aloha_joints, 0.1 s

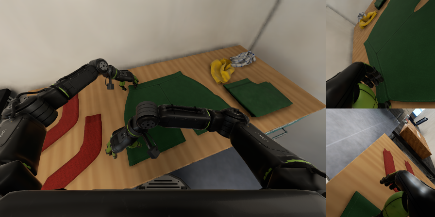R joints 55 7 -79 112 65 -71 -18, 248 143 889, 7 3 -100, -39 92 0, 90, tips 15 -4 125, 21 100 126, 4 103 126, -12 100 122, -28 99 105. L joints 66 34 -71 60 94 -51 -56, 635 201 853, 19 7 -98, -40 92 -1, 44, tips 15 -17 124, 21 -77 125, 4 -77 125, -12 -78 122, -28 -79 109. Torso joints 430. Base. Head 0 54. Camera 96 2 1388, 58 0 -81, 0 -100 0
[1.159, 0.601, -1.248, 1.040, 1.632, -0.889, -0.982, 0.46, 0.015, -0.017, 0.124, 0.021, -0.077, 0.125, 0.004, -0.077, 0.125, -0.012, -0.078, 0.122, -0.028, -0.079, 0.109, 0.955, 0.118, -1.371, 1.950, 1.141, -1.239, -0.311, 0.94, 0.015, -0.004, 0.125, 0.021, 0.100, 0.126, 0.004, 0.103, 0.126, -0.012, 0.100, 0.122, -0.028, 0.099, 0.105, 0.430, 0.000, 0.000, 0.000, -0.001, 0.948]

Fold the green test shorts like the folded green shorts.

[1.151, 0.596, -1.245, 1.031, 1.633, -0.883, -0.991, 0.46, 0.015, -0.017, 0.124, 0.021, -0.077, 0.125, 0.004, -0.076, 0.125, -0.012, -0.078, 0.122, -0.028, -0.079, 0.109, 0.940, 0.123, -1.384, 1.940, 1.126, -1.223, -0.326, 0.87, 0.015, -0.003, 0.125, 0.021, 0.097, 0.126, 0.004, 0.098, 0.125, -0.012, 0.096, 0.122, -0.028, 0.097, 0.106, 0.430, 0.000, 0.000, 0.000, -0.001, 0.948]
